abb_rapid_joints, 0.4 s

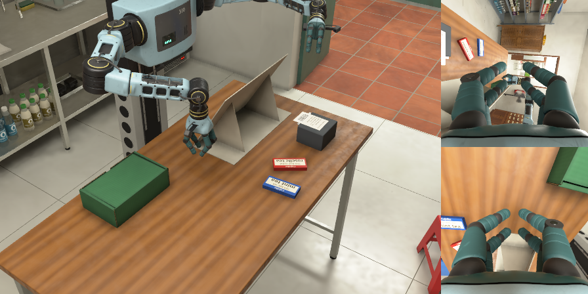R joints 95 62 -103 103 90 -80 -153, 472 -292 940, 0 0 -100, -97 -23 0, 12, tips 19 -14 131, 19 14 131, -19 14 131, -19 -14 131. L joints 72 72 -73 88 -21 51 -80, 576 246 1130, 43 -88 -21, 10 -18 98, 24, tips 19 20 131, 19 -20 131, -19 -20 131, -19 20 131. Torso joints 716. Base. Camera 1348 -1321 1984, -48 63 -61, 79 61 0
T_ROB_R: MoveAbsJ [94.9,62.2,-103.4,102.8,90.4,-80.4,-153.2], vmax, fine, tool0;
T_ROB_R: g_MoveTo 12.2;
T_ROB_R: Set_thumb [18.7,-14.1,131.1];
T_ROB_R: Set_index [18.6,14.3,131.4];
T_ROB_R: Set_middle [-18.6,14.0,130.8];
T_ROB_R: Set_ring [-18.6,-14.0,131.2];
T_ROB_L: MoveAbsJ [72.2,72.1,-72.6,87.5,-21.0,50.5,-79.5], vmax, fine, tool0;
T_ROB_L: g_MoveTo 24.5;
T_ROB_L: Set_thumb [18.5,20.5,130.9];
T_ROB_L: Set_index [18.6,-20.2,131.0];
T_ROB_L: Set_middle [-18.6,-20.0,130.8];
T_ROB_L: Set_ring [-18.6,20.2,131.4];
Set_torso [716.2];
Set_base [0.0,0.0,0.0];

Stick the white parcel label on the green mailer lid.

T_ROB_R: MoveAbsJ [94.9,62.1,-103.4,102.7,90.4,-80.4,-153.2], vmax, fine, tool0;
T_ROB_R: g_MoveTo 12.1;
T_ROB_R: Set_thumb [18.7,-14.2,131.5];
T_ROB_R: Set_index [18.6,14.2,131.4];
T_ROB_R: Set_middle [-18.6,14.3,131.2];
T_ROB_R: Set_ring [-18.6,-14.2,131.3];
T_ROB_L: MoveAbsJ [62.3,71.0,-72.4,87.3,-16.2,47.7,-91.3], vmax, fine, tool0;
T_ROB_L: g_MoveTo 24.6;
T_ROB_L: Set_thumb [18.5,20.0,130.9];
T_ROB_L: Set_index [18.6,-20.8,131.2];
T_ROB_L: Set_middle [-18.6,-20.8,131.0];
T_ROB_L: Set_ring [-18.6,20.3,131.4];
Set_base [0.0,0.1,0.0];
